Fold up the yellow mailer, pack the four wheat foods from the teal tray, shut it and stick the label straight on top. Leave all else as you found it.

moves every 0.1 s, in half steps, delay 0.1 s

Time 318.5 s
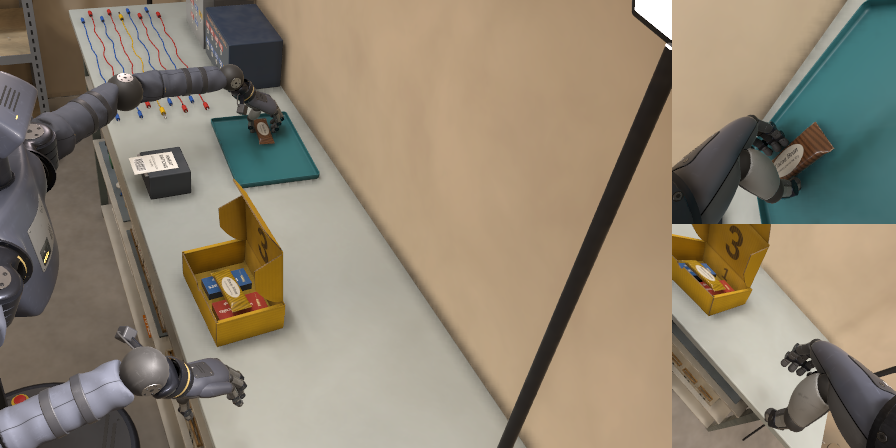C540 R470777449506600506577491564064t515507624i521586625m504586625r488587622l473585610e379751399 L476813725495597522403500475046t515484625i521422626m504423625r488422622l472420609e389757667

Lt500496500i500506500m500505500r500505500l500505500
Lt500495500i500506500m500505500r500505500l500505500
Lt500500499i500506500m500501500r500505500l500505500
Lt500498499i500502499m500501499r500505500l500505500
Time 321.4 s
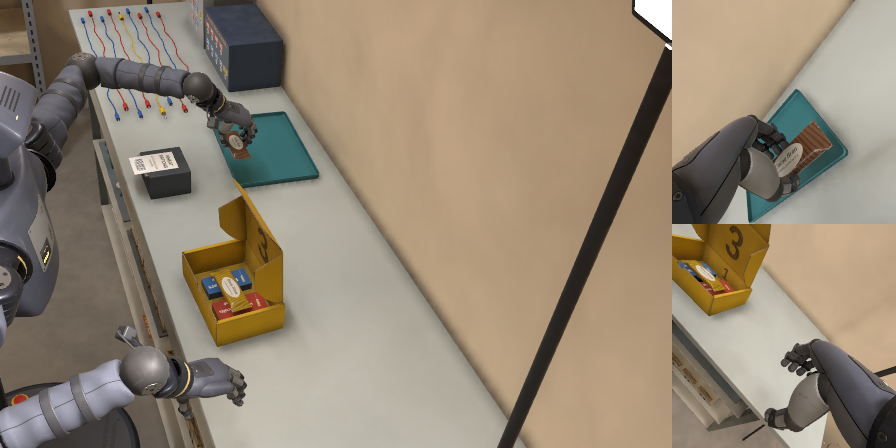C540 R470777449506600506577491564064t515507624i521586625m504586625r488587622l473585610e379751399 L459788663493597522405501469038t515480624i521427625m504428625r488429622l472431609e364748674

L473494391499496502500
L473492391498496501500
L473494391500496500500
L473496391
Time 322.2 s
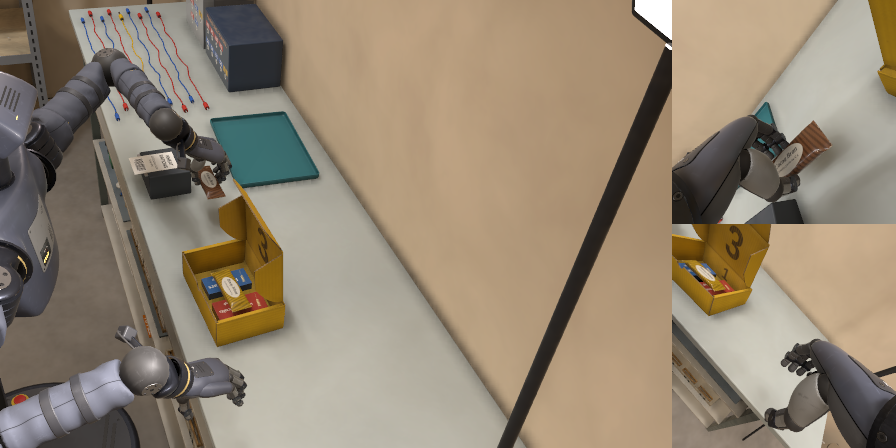C540 R470777449506600506577491564064t515507624i521586625m504586625r488587622l473585610e379751399 L447787617492597521407500463038t515480624i521427625m504428625r488429622l472431609e388738666

L471502392e595464438
L475502391499496502500e594452421
L479504390e585430403
L496504389500496500500e574416388
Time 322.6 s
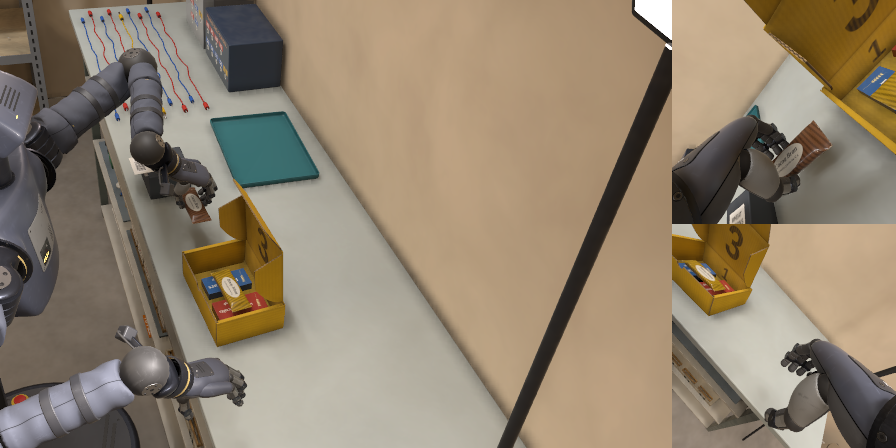C540 R470777449506600506577491564064t515507624i521586625m504586625r488587622l473585610e379751399 L441787596491597521408500461038t515480624i521427625m504428625r488429622l472431609e403731655

L513504390500496500500e566428380
L533504395498496501500e560464383
L547504401498496501500t498488498r500503499e556492397
L557504407498496501500e549506403
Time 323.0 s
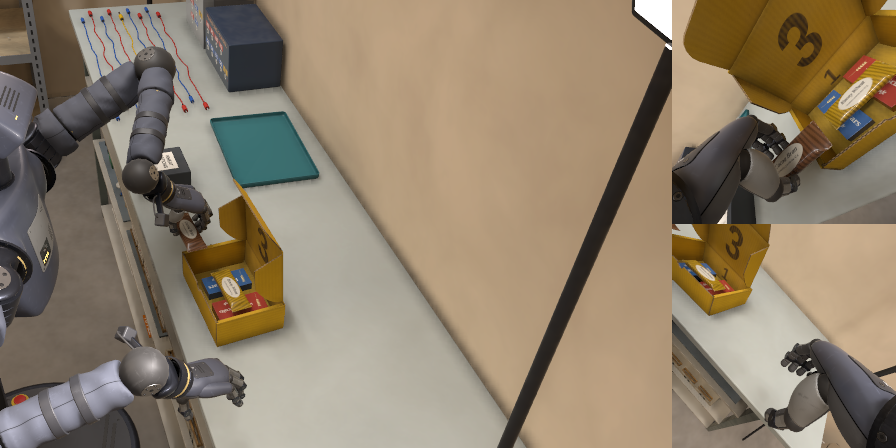C540 R470777449506600506577491564064t515507624i521586625m504586625r488587622l473585610e379751399 L445788570490597521409500458038t515480624i521427625m504428625r488429622l472431609e421718624

L562504412e541512409
L572506430499498498500e531516427
L578508453e523520448
L575522479e518526468
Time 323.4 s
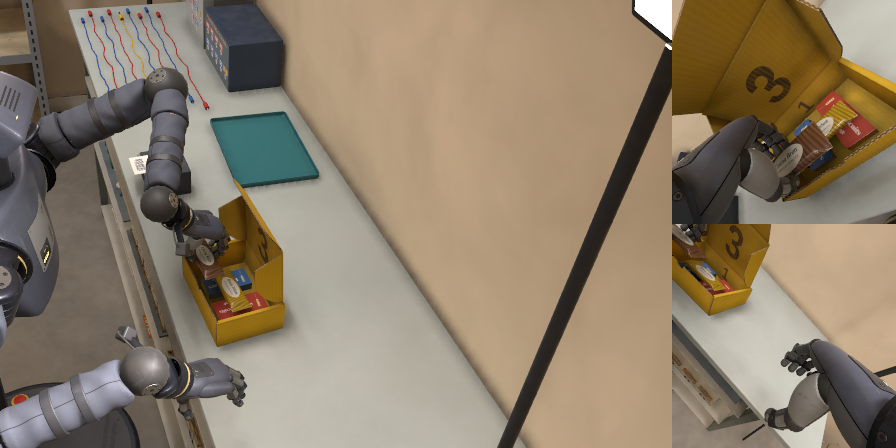C540 R470777449506600506577491564064t515507624i521586625m504586625r488587622l473585610e379751399 L459789553490597521410500456038t514480624i521428625m504428625r488429622l472431609e428721608

L565536494
L538546502e517542495
L513550501
L501542502
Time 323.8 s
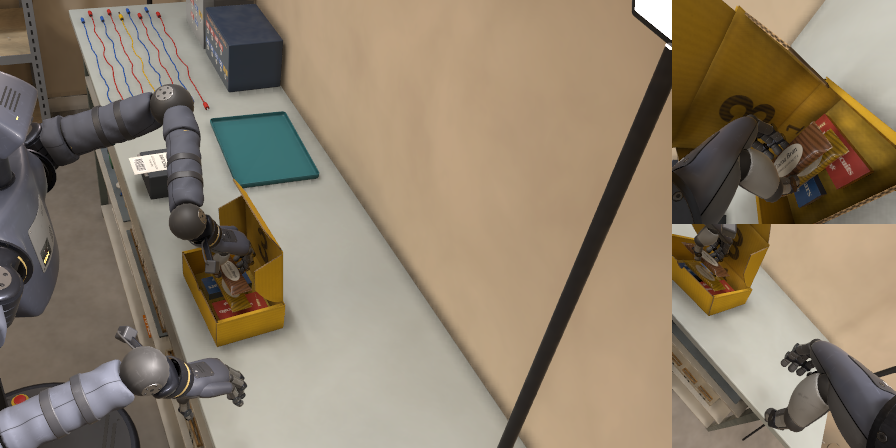C540 R470777449506600506577491564064t515507624i521586625m504586625r488587622l473585610e379752399 L469798551490597520410500456038t514480624i521428625m504428625r488429622l472431609e432729605

L499530502t500491498i500504499m500503499r500502499
L499516502t500497500i500501500m500501500r500501500
Lt500501500i500499500m500499500r500499500l500499500
L500500500t500502500i500498500m500498500r500498500l500497500
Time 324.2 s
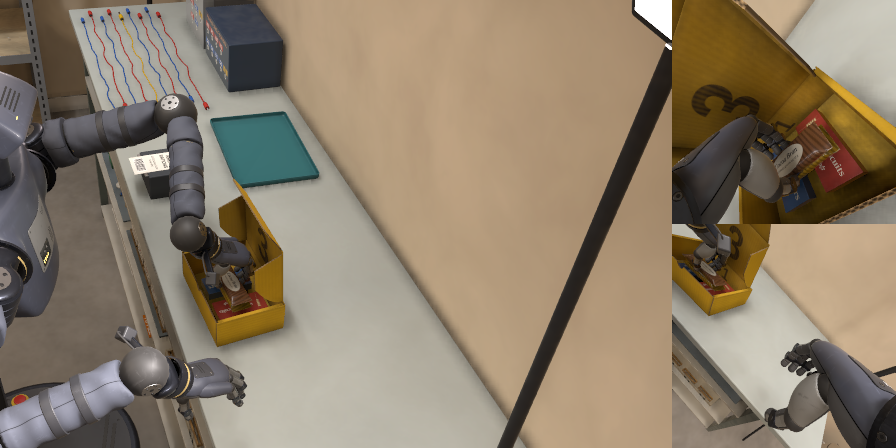C540 R470777449506600506577491564064t515507624i521586625m504586625r488587622l473585610e379752399 L469803551490597520410500456039t514481625i521427625m504428625r487429622l472431609e432731605

Lt500503500i500496500m500496500r500496500l500496500
Lt500504500i500496500m500495500r500495500l500495500
Li500496500r500493500l500491500
Lt500501500r500495500l500492500
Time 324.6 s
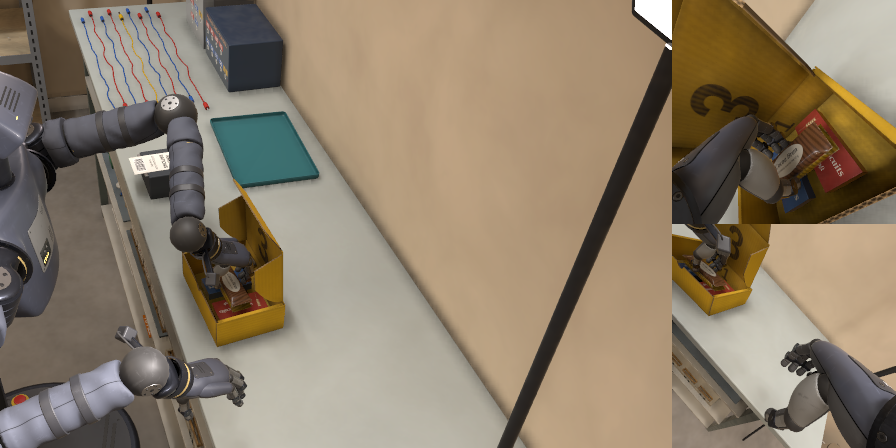C540 R470777449506600506577491564064t515507624i521586625m504586625r488587622l473585610e379752399 L470803551490597520410500456047t514485625i521423625m504423625r487424622l472426609e432731605

Lm500499500
hold
hold
hold
R505504526505502505500 L500482500
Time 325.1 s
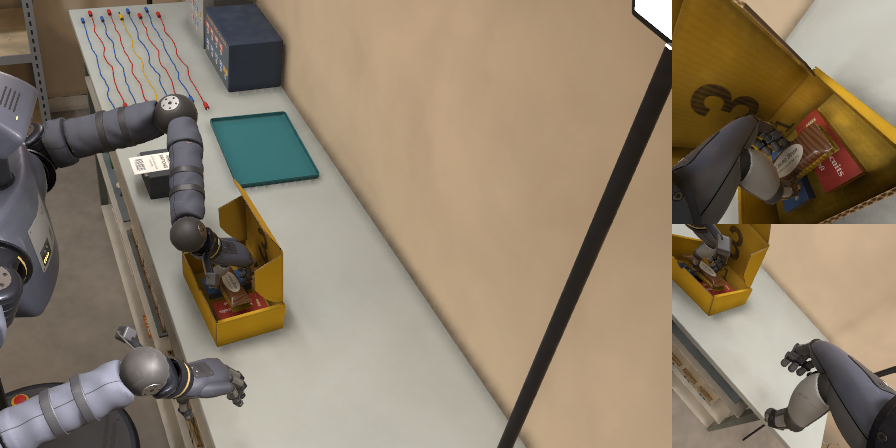C540 R470777449506600506577491564064t515507624i521586625m504586625r488587622l473585610e379752399 L470803551490597520410500456049t514485625i521421625m504421625r487421622l472419609e432731605

R512508551509506510500 L500462500
R519514574512510513500 L496446499t501500500
R521516588516512514500 L488438495498500501500i500499500l500499500
R521518596517512516500 L465436481486500496500
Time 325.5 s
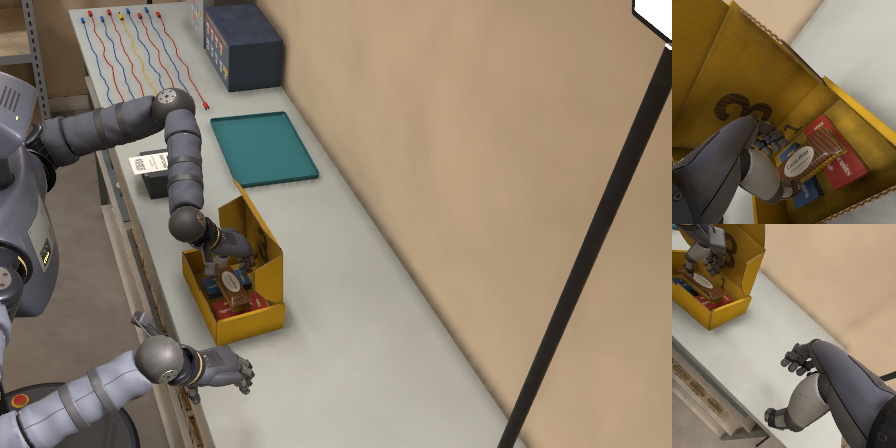C540 R472779461499599513580493559064t515507624i521586625m504586625r488587622l473585610e387754400 L469794551490598520410500456049t515485625i521421625m504421625r487421622l472419609e431728606

R521518596517510516500 L448438469476500488500e482466524
R521516596517510516500e571536532 L445436468473502485500e480464524
R521516596519512515500 L456430469476502488500e480466518
R521520596519512515500 L476420474486504496500e481464505
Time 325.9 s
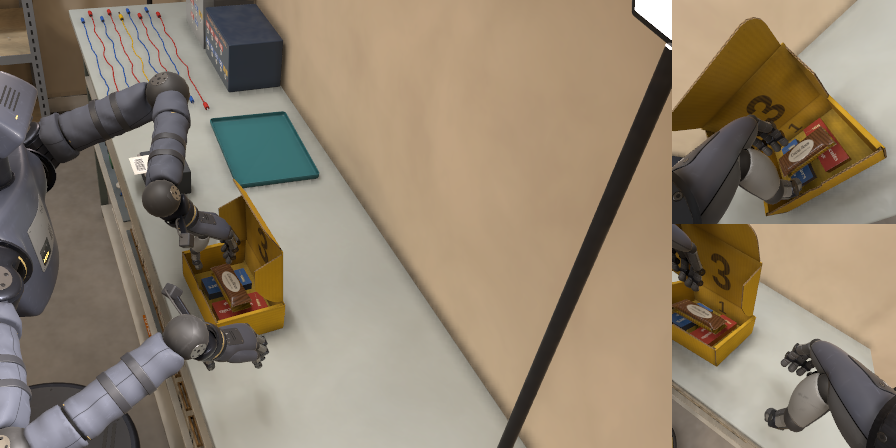C540 R477783485488595528586496550064t515507624i521586625m504586625r488587622l473585610e406763407 L458779543500600502410500457049t515485625i521421625m504421625r487421622l472418609e427719611

R522518593517512516500 L495412476496506499500e481462493
R522518593517512516500 L506408477500508500500e482462486
R520518592517512516500 L512408482500508500500e482466486
R513520582514510513500 L523410487500510500500
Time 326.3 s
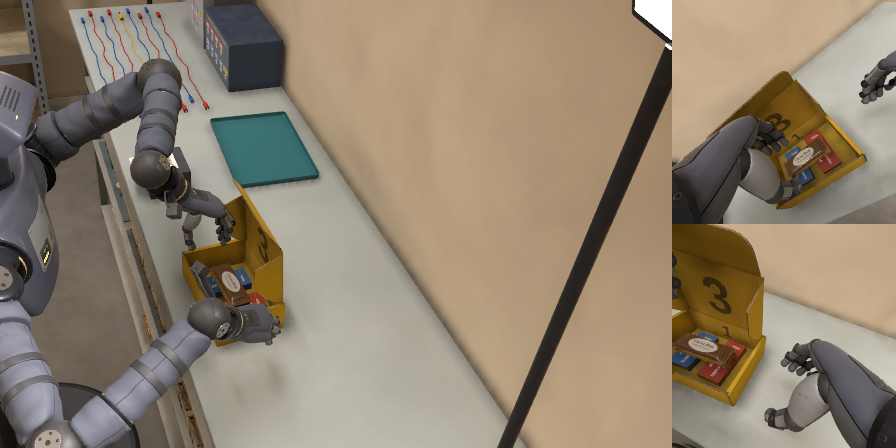C540 R482787505480589541590501543064t515507624i521586625m504586625r488587622l473585610e419769417 L459759538500600500408500461049t515485625i521421625m504421625r487421622l472418609e422711609

R503520568511506509500 L537416492500514500500
R491524555505504505500 L556428499500518500500
R484524546 L568438506498522499500
R485524533 L577456514493520496500
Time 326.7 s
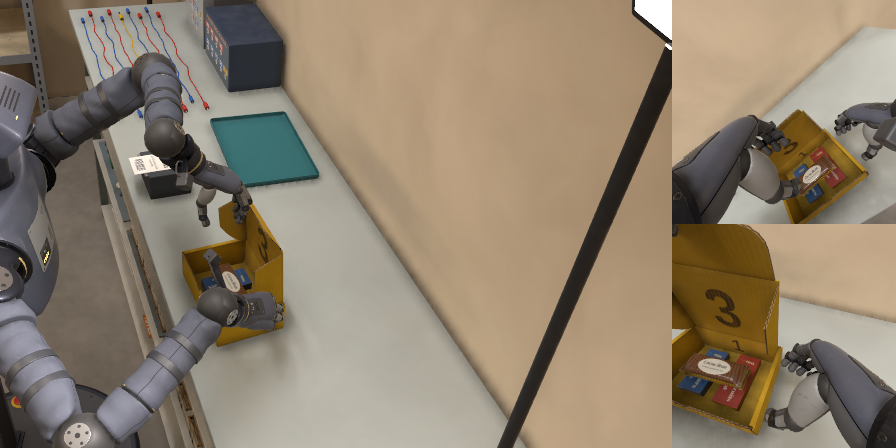C540 R481792518477586546592503540064t515507624i521586625m504586625r488587622l473585610e424773423 L470743537500600500404500474049t515485625i521421625m504421625r487421622l472418609e421709608

R491524519 L579474523490516493500e504516522
R494524510 L581486529487514491500e506520527
R499522502 L579490528485514490500
R500520500 L571494524485512490500
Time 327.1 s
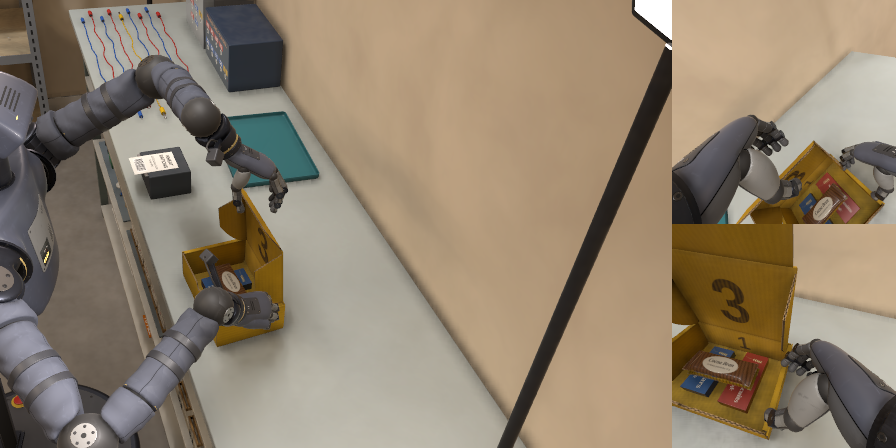C540 R480796520478586546592503540065t516507624i521586625m504586625r488587622l473585610e424775423 L487739542505599490401503485049t515485625i521421625m504421625r487421622l472418609e423713613

R498526501t498501501 L558504521488510493500
R498526501 L535520513493506496500
Rt496501501i499500501 L514534504
R497526503 L504538499
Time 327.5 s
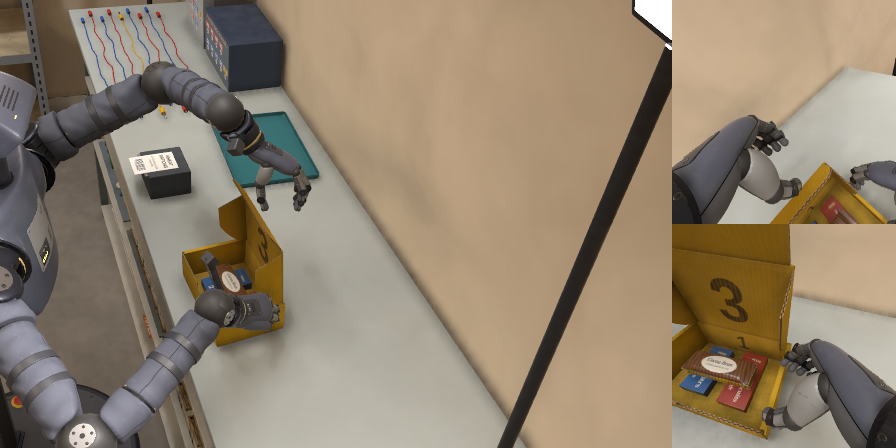C540 R480796520477585547592503540064t518507624i522586625m504586625r488587622l473585610e424775423 L495742545507598484401506490049t515485625i521421625m504421625r487421622l472418609e425719616

Rt494501500 L502534499
L502522501
Rt493501500
Rt492502500 L502502501
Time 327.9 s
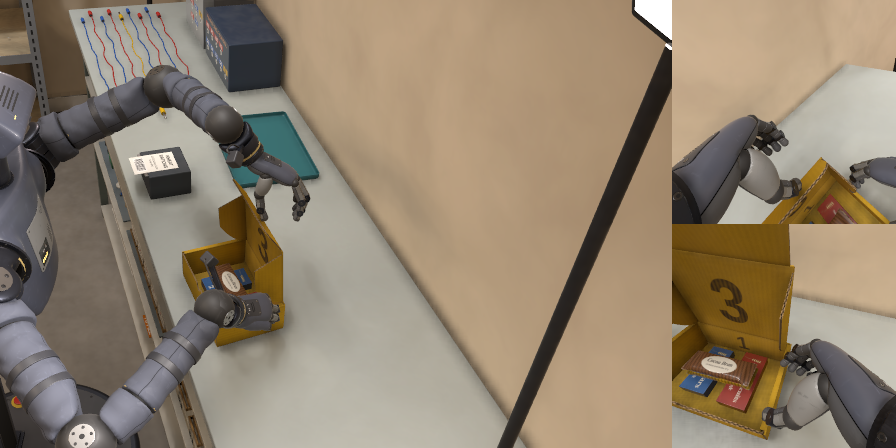C540 R480796520478585547592502540064t518507625i522586626m504586625r488587622l473585610e424775423 L494747545508598484401506489049t515485625i521421625m504421625r487421622l472418609e426721617

hold
Rt492502500l500503499 L499504498
Rt491502500 L480510489e496492501
L460518478e493490504
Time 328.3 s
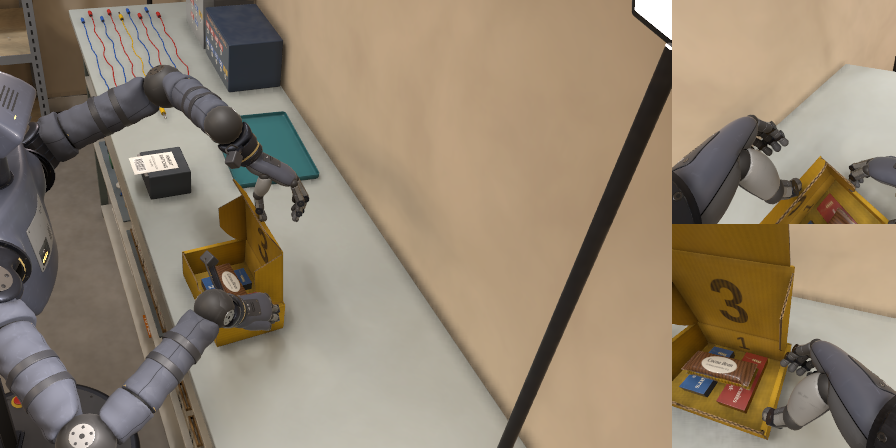C540 R480796520477585547592503540064t518507625i521586626m504586625r488587622l474585610e424775423 L492748544507598484401506489049t515485625i521421625m504421625r487421622l472418609e425720618

Rt490502499i498501499 L449522473e495492504
Rt490502499 L449526473e497496503
Rt490502499 L451532474
Ri499500500 L454538476t500501500
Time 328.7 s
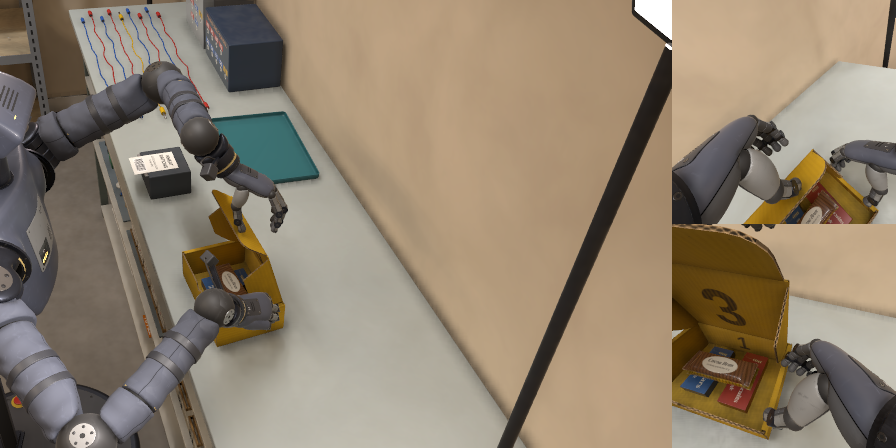C540 R480796520477585547592503540065t516507624i520587625m504586625r488587622l474585610e424775424 L481753538508598484401506489049t515485625i521421625m504421625r487421622l472418609e424719618

Rt490503499 L456544477
Rl499502499 L460548478t499502500
Rt489503500i500500501 L465552481
L475552484t499506500i500497500m500496500r500496500l500496500
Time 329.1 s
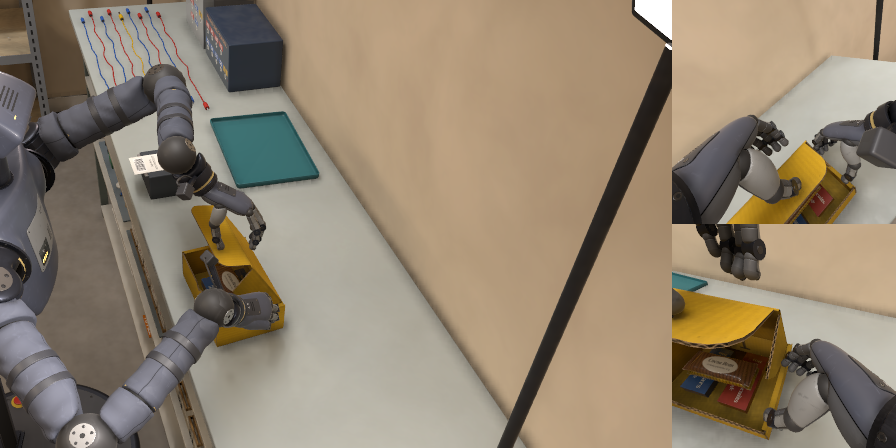C540 R479796520477585547592503539064t516507624i520587625m504586625r488587622l474584610e424775424 L471762533508598484401506489049t515485624i521421625m504421625r487421622l472418609e426721618

Rl499505499 L487552489t499507500i500496500
Ri500499500 L496550495t499507500e507514496
Rt488502499 L504548499499500498500t499509499i500495500m500495500r500495500l501496500e506512498
L511546501501500496500
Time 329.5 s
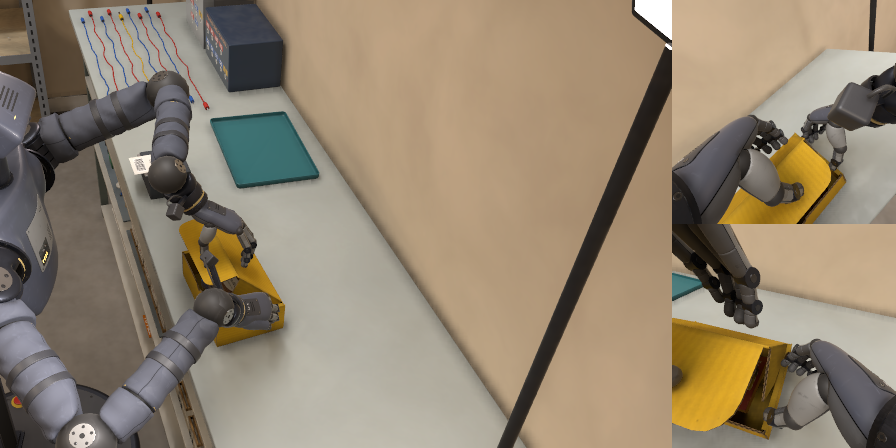C540 R479796520477585547592503539064t516507625i521587625m504586625r488587622l473588610e424775424 L469772532508598484401507489063t516495624i521416625m504417625r487416622l472413609e427725617

Ri500499500l499502499 L514542504501500496500t498505499i500496500m500495500r500496500l501499500
Rt487503499 L516536506501498496500t497499500i500499500m500499500r500499500l500499500
Rl499501500 L517532510500498494500t497497500l500499500
L515528510502498491500t497494501i500504500m500504500r500504500l500503500
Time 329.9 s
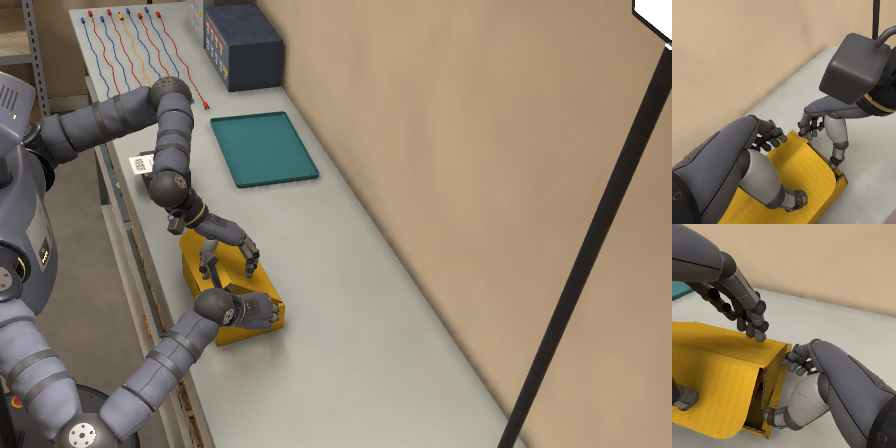C540 R479796520477585547592503539064t516508624i521587625m504586625r488587622l473587610e424775424 L470779532512598484401510488073t517501624i521413625m504413625r487413622l473410609e429728617

Rt487502499 L513524511503498487500t498490501m500502500r500506500l500506500
Ri501498500 L511522509503498482500t498489501
Rt486502499 L508522508503496481500
L505524505503496481500
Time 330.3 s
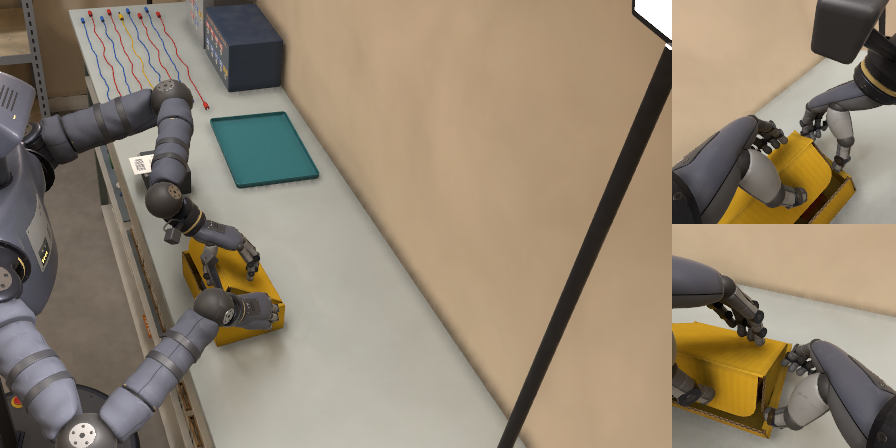C540 R479796520477585547592504539063t516508624i521586625m504586625r488587622l472589609e424775424 L472783534523596486403521487066t518497624i521417625m504415625r487418622l473417609e429730617

L505518503
L507510502501500496500t498492500i500501500
L509504504t498491500i500502500
Lt498487500i500505500m500503500r500503500l500503500
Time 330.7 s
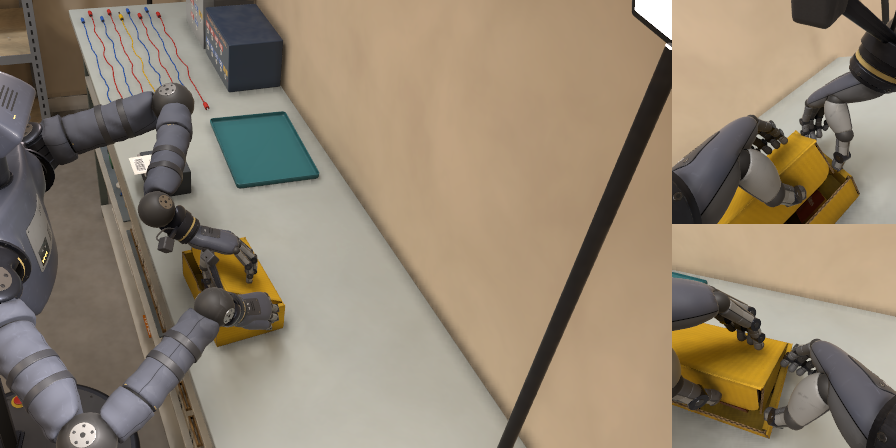C540 R479796520476585546592504539063t516508625i521585625m504586625r488587622l472589609e425775424 L471785534527595487404526486063t517495624i521417625m504415625r487418622l473416609e430731616

Rt486501498i500501500 L509502504t498486500i500506500m500505500
Lt499485499i500506499m500505499r500504500l500504500
Lt499484498i500506499m500506499r500504500l500504500
Lt498499500i500496500m500499500r500497500l500497500
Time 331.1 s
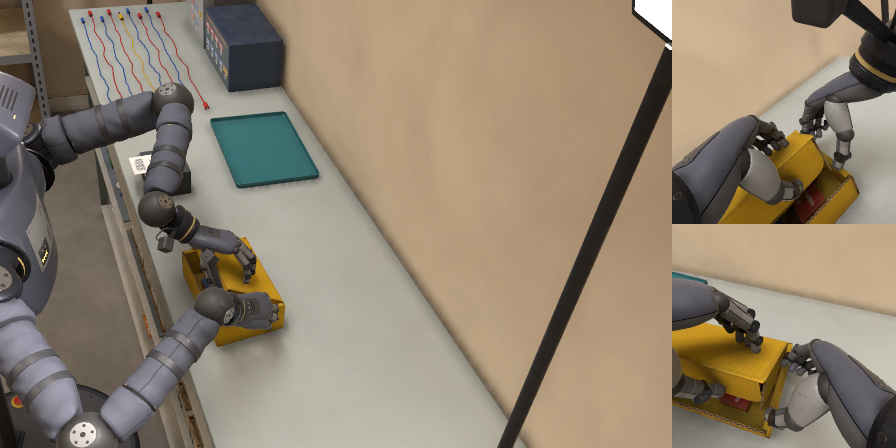C540 R479796521477585546592504539063t515508624i521586625m504586625r488587622l472589609e425775424 L471785534527595487404526486048t516486624i521423625m504421625r487423622l473421609e430731616

Rt486501499 Li500495501m500498501r500496500
Li500495501
Lt498500500i500497500
Lt498498500i500499500
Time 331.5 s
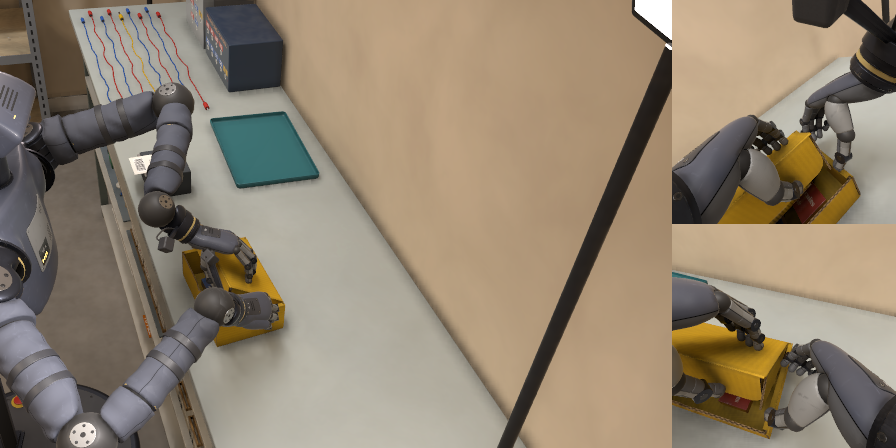C540 R479796521476585546592504539063t515507624i521586625m504586625r488587622l472589609e425775424 L471785534528595487404526486056t516489625i521418626m504419626r487419622l473417609e430731616

L506506500501498496500t498498500r500499500l500499500e500494494
L499516496502498491500i500501500
L495522495501498489500t498499500i500499500m500498500r500498500l500498500
L496524495501498489500t498498500
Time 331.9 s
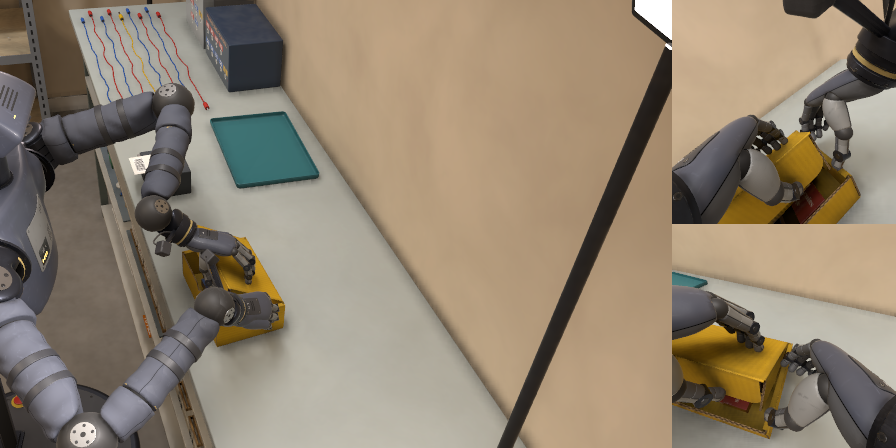C540 R479796521476585546592504539063t515508624i521586625m504586625r488587622l472589609e425775424 L470787533533594487406531485058t515491625i521417626m504418626r487418622l472415609e430731614

L496522495502498491500t498501500i500497500m500495500r500496500l500497500
Ri500501500 L496520493500498494500i500497500l500497500
L496518493500500500500t499505499i500492499m500491499r500493500l500494499
L495516497500502508500t499505499
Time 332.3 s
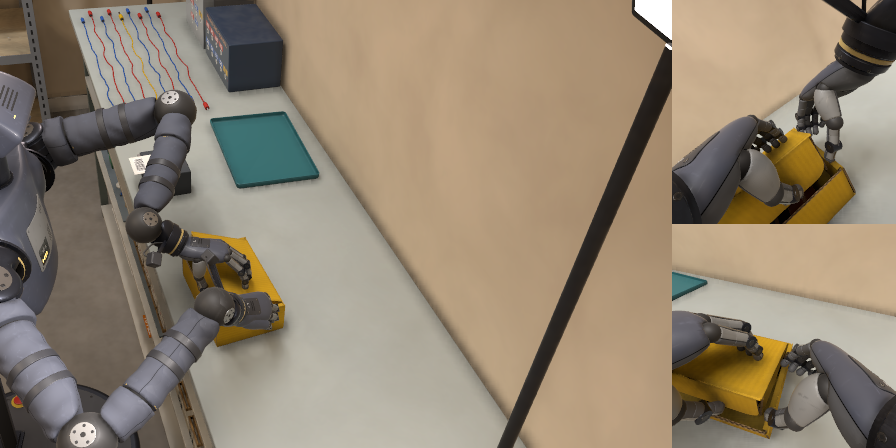C540 R479796521476585546592504539064t515507624i521586625m504586625r488587622l472589609e425775424 L469790532537592488408535484065t514494625i521413625m504413625r487414622l472412609e432733612

R500524500t485497499i500505500m500504500r500504500l500503499 L495512497498502515500t499507499i500491499m500491499r500493500l501497499
R500516500t485496499i500506500 L496510499499502517500t499505500i500494500m500494500l500497499
R501508498t486495499i500506500 L495514497499504517500t501505500i500493500m500494500r500494500l500495498
R502500493i500504500 L493518498500504515500t501502501e499502504
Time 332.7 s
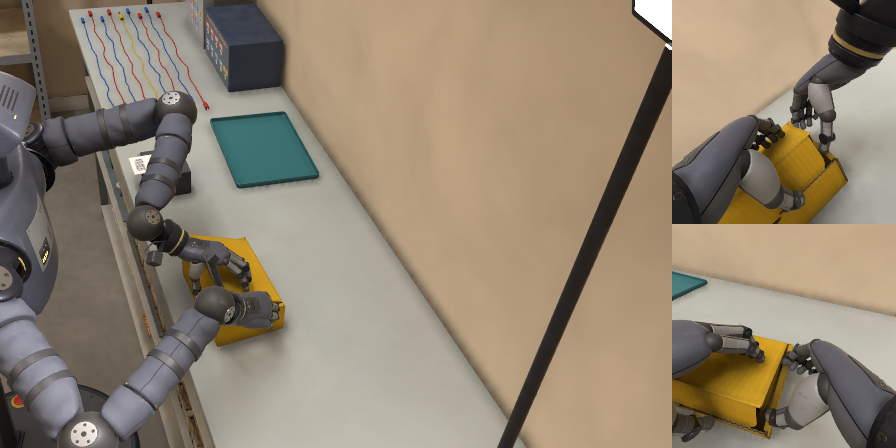C540 R479795521476586546592504539068t513507625i520591625m504589625r488591622l472592608e425775424 L466792532527595487404526486086t514502624i521402624m504401624r487405622l472405607e432734613

R508488483t488494498 L493518496499502511500t501503500i500496500m500496500r500494500l500496498e501502502
R513468471t502495500i500501500 L491516496498500509500i500500501m500498501
R515460467t511505501i500496500m500498500 L491518498498500507500t501503500m500498501r500495500l500497499
R516464468t512499501i500498500m500501500 L494518500500502506500i500502501m500500502
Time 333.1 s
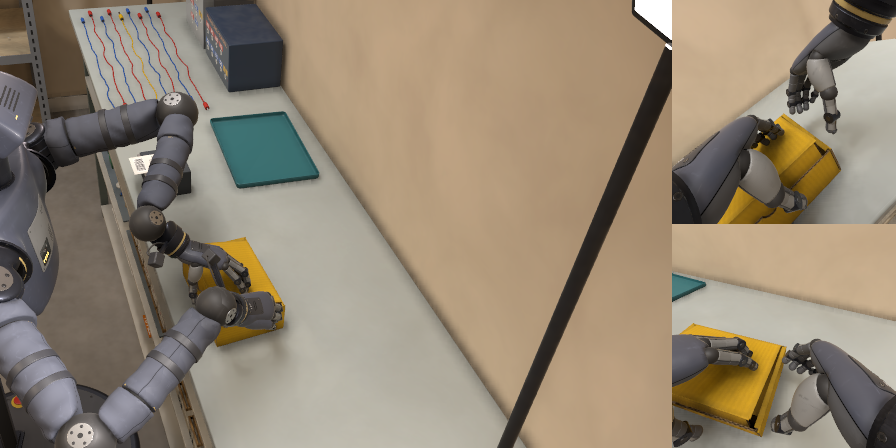C540 R481790516477586546592503540074t507502624i521592625m504589625r488591622l472592608e424773422 L464795531522597486403520486093t515505624i521399625m504395624r487399622l472401605e432735613

R514474477t508502500i500498500 L498520499500502506500m500502501r500499500
R507486490 L499518498m500504501r500502500
L500516500m500505501
L500514500m500506501
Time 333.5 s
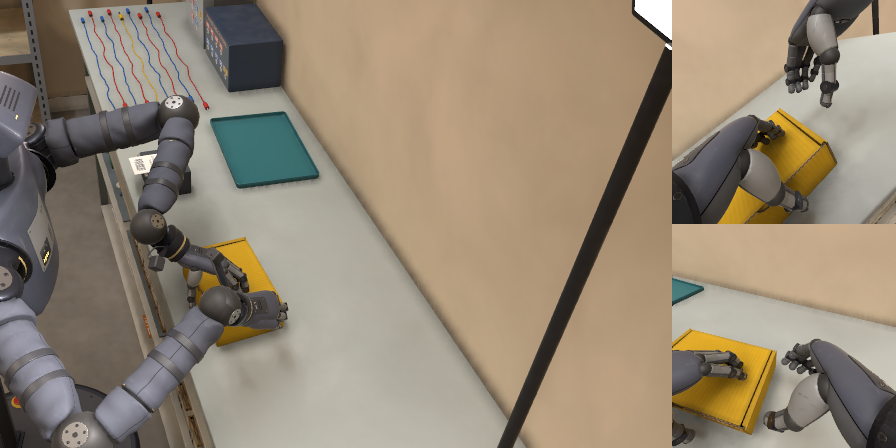C540 R483787513478586546592503540072t514504624i521590625m504590625r488591622l472592608e423771421 L464798531520597486403519487094t515506624i521400626m504396625r487399622l472401605e432737613

L500514500
L499514498m500507501
Lm500508501
Lm500509501
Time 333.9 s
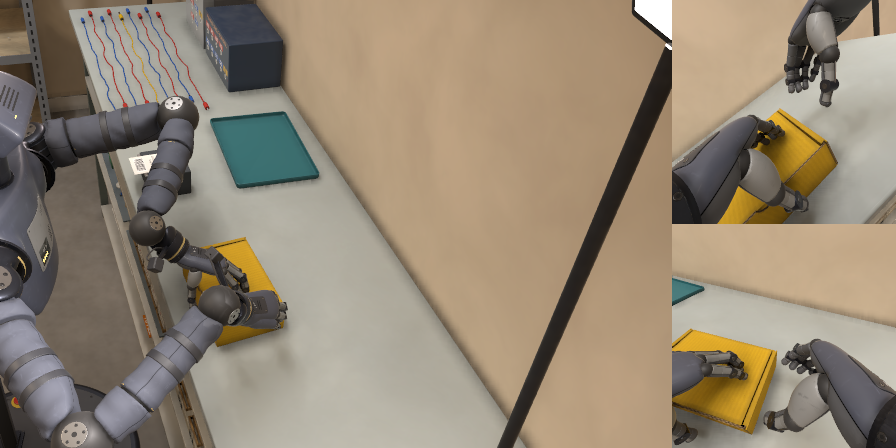C540 R483787513478586546592503540072t514504624i521590625m504590625r488591622l472592608e423771421 L464798531522597486403520487093t515506624i521400626m504396624r487399622l472401605e432737613

Lm500510502
hold
Lm500511502
Lm500512502
Lm500513502
R504502499 Lm500513502
Lm500514502
hold
Lm500515502
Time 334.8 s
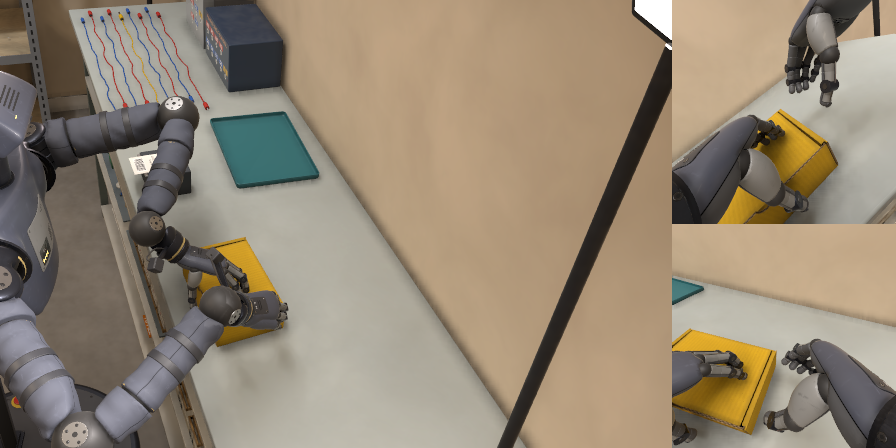C540 R483787513478586546592503540072t514504624i521590625m504590625r488591622l472592608e423771421 L464798531522597487403521487093t515506624i521400626m504397625r487399622l472401605e433737613

Lm500515501
R501502498t501504500i500497500m500497500r500498500l500497501 Lt500503500i500497500m500512502r500497500l500496498
R505500480496494495500t501513500i500489500m500488500r500489500l500488501 L498506499
R509494458493488490500t500513500i500488500m500488500l500488501 L496496499
R513490436490482486500t500512500i500489500m500488500r500489499l500490499 L498486499r500499500
R516488423487476483500t500510500i500488500m500488500r500488499l500490499e476482475 L498476499m499507501e493482506
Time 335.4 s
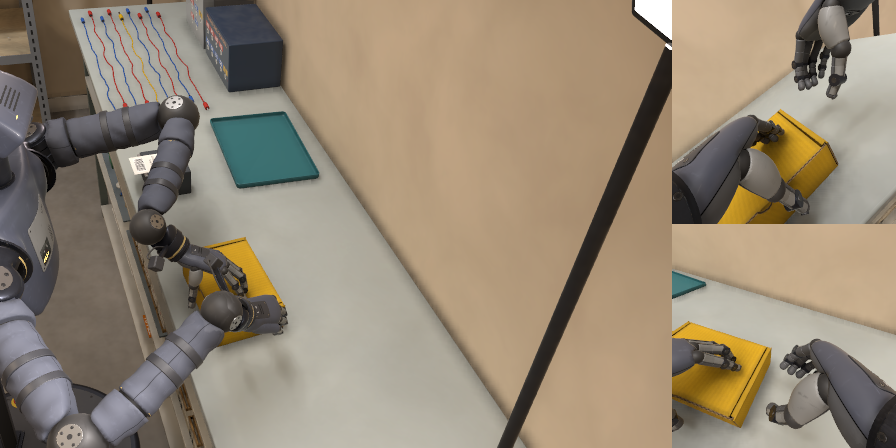C540 R485786504480589540588499547046t515517624i521578625m504578625r488579622l472579609e421770419 L464797531520597486403519487093t515509624i521397625m504406627r487396622l472398603e432736613

R514488417486474481500t500509500i500488500m500489500r500488500l500489500e475480476 L501456502m500498500e490470507
R515488415486474481500t500509500i500494500m500495500r500490500l500494500 L500442508t500496500i500504500m500502498r500503500l500502501
R515488413486474481500t500502500i500495500m500495500r500495500l500496500 L503448534500502494500t500487500i500513500m500510498r500511500l500509504
R515488413484474480500t500503500 L508464564505504488500t500487500i500512500r500512500
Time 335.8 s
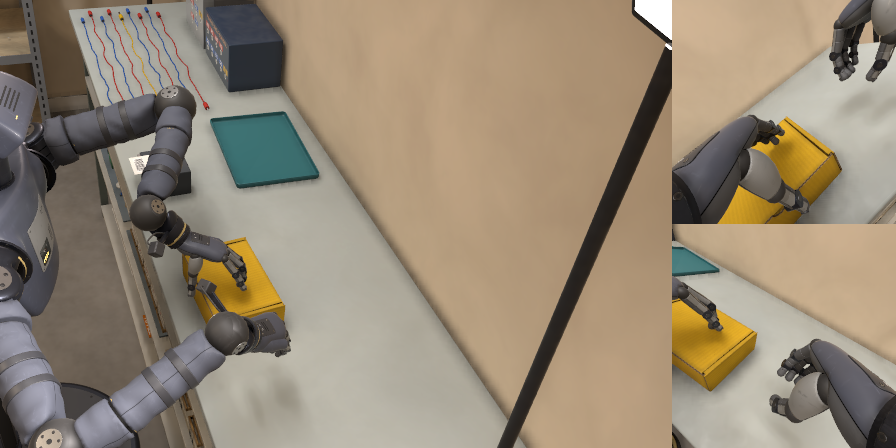C540 R488784485486595528577493563026t515526624i521568626m504568625r488567622l473569609e416767414 L464787534521597486403520488082t515504624i521403626m504411625r487401622l472401605e429730617

R514488417484474480500m500499500 L512476586506504484500t500488500i500511500m500512500r500511500l500506503e462486579
R514488417484474480500t501508498i500495498m500499499 L512482592506504484500t499487500i500512500m500512500r500512500l500508502e456492585
R513490415486474481500t500501500i500499500m500499500 L510484595506504484500t499487500i500512500m500512500r500512500l500516502e448500588
R513490415486474481500i500501500m500499500 L510486593506504484500t500489500i500512500m500505500r500512500l500515501e443506587
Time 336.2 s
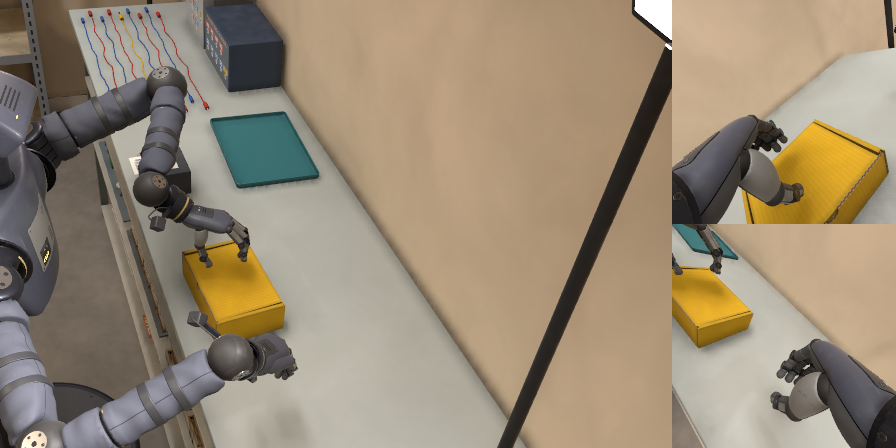C540 R492781467496599515563490577018t516531623i521563625m504565625r488566621l472568609e412765412 L467782553532594489405531492049t515487624i521419625m504426625r487417622l472415609e420729635

R513492428487478483500m500500501 L510486593506504484500t500490500i500511500m500504500r500512500l500512500e437510584
R511492443488484487500 L512486594507504481500t500492500i500505500r500507500l500505500e430514584
R505496467494490493500 L510486595507504481500t500498500i500504500r500505500l500505500e425520580
R501498489497496497500 L510486595506504484500t500497500i500502500m500501500r500503500e419522573
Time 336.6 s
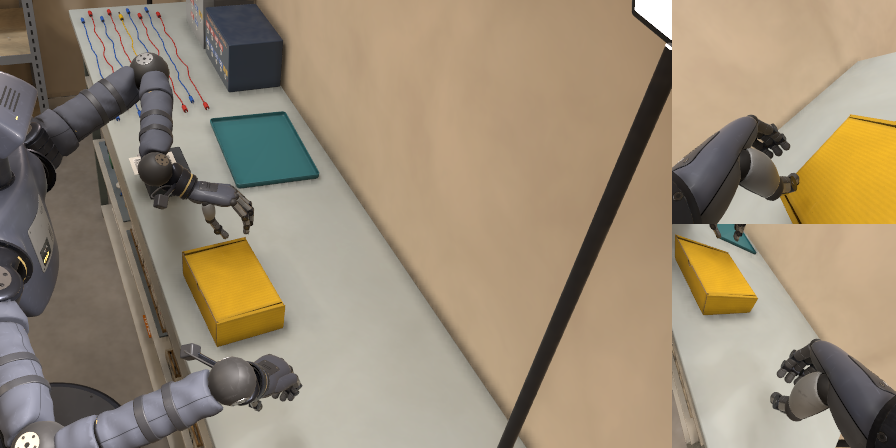C540 R494780454504600508551491585022t515528624i521565625m504565625r488566621l472568609e412763411 L470779573544589492410544497033t515477624i521429625m504430625r487428622l472426609e406732653

L512486594506504484500t500497500i500504500m500502500
L512486592506504484500t500498500i500501500m500501500
R500500500 L510486593506504484500
L512486592506504484500m500499500
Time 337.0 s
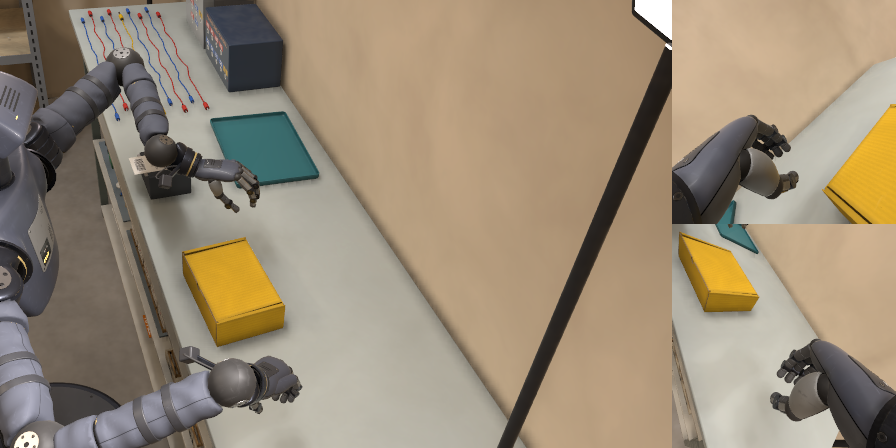C540 R494780454505600508551491586022t515528624i521565625m504565626r488566621l472568609e412763411 L473776593554584494416554502029t515475624i521431625m504431625r487430622l472428609e387739667

L510488580506504484500
L508490564505504488500e440520521
L505494538502502493500e465508510
hold
